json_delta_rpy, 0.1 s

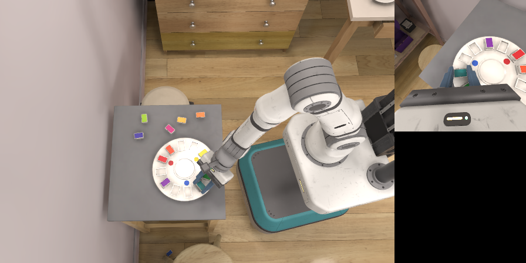R 506 36 848, 55 28 -78, 45 -90 0, 31. Base. Camera 570 260 2072, -7 -32 -95, -97 24 0

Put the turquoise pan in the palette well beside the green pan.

{"arm": {"position": {"x": 1.0, "y": -0.1, "z": -0.2}, "rotation": {"roll": 0.0, "pitch": 0.0, "yaw": -0.5}, "grip": 0.24}}
